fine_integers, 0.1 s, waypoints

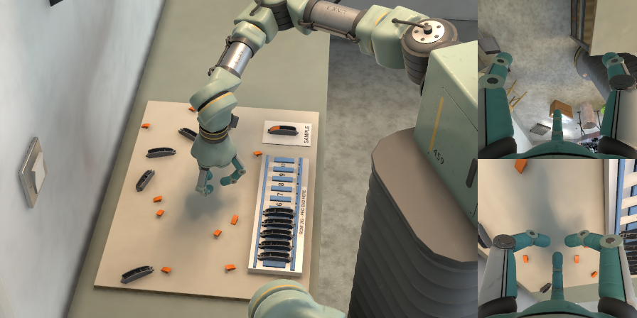R 432 -353 882, 3 0 -100, -28 96 -1, 26, tips 0 -21 133, 18 11 133, -18 11 133. L 522 292 1106, 0 0 -100, 0 -100 0, 142, tips 0 82 147, 71 -41 147, -71 -41 147. Base. Camera 722 750 2113, -21 -67 -71, -95 31 -1
43158,-35252,88213,-4387,30825,-112,2578,0,-2052,13286,1814,1054,13290,-1818,1088,13276,52237,29169,110563,31415,0,-27,14210,0,8201,14657,7110,-4105,14652,-7110,-4104,14653,0,0,0

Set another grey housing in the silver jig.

50688,-41766,88218,4879,30471,-428,2605,0,-2045,13286,1820,1067,13283,-1811,1056,13253,52209,29260,110550,31406,-3,-29,14210,0,8202,14656,7110,-4105,14652,-7110,-4105,14652,49,13,7
